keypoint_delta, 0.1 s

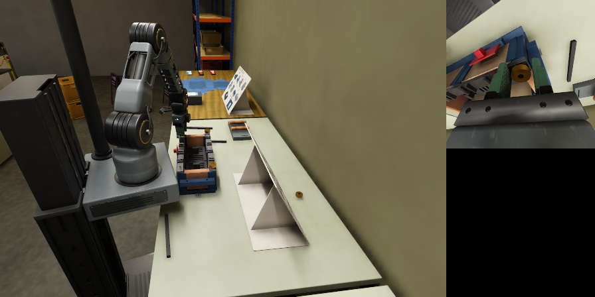R -202 544 1085, 1 100 1, 15 -1 99, 37. Base. Camera 682, 1 51 86, 100 -2 0

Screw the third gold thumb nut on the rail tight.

R500499501528499501474501496
